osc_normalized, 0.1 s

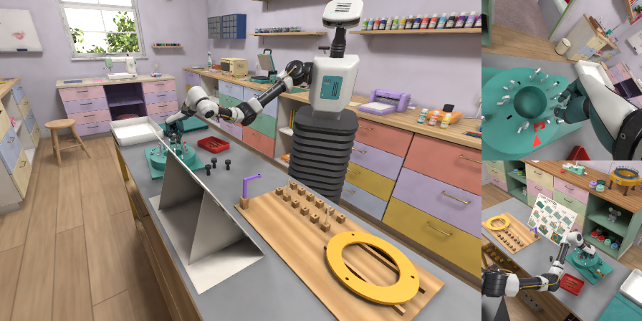R 496 -628 104, -1 -7 -100, 17 -98 6, 4, tips 15 33 125, 16 61 126, 7 43 74, -10 42 64, -21 38 58. Base. Camera 1317 -14 504, -83 -30 -46, -35 94 1

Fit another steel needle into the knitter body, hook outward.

[0.006, 0.018, 0.074, 0.002, 0.002, 0.028, 0.91, 0.000, 0.000, 0.000, 0.000, 0.000, 0.000, 0.000, 0.000, 0.000, -0.003, -0.007, 0.000, 0.000, 0.000, 0.000, 0.000, 0.000, 0.000]
